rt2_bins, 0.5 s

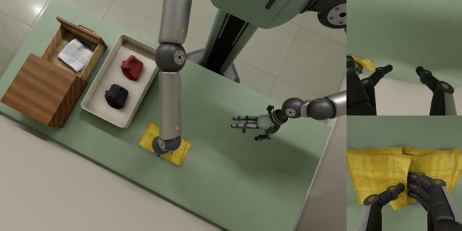R 654 -42 795, 1 0 -100, -7 100 0, 4, tips 0 -8 137, 23 14 143, 0 14 143, -23 14 143. L 426 298 890, 49 -14 -86, 4 99 -13, 52, tips 0 36 145, 23 -102 129, 0 -34 147, -23 -103 129. Base. Camera 622 -5 1783, -12 -6 -99, -46 89 0

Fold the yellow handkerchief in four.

0 128 128 128 128 128 128 221 128 121 132 128 130 130 128 129 130 128 129 130 128 128 128 128 128 128 148 128 128 128 128 128 128 128 128 128 128 128 128 128 128 128
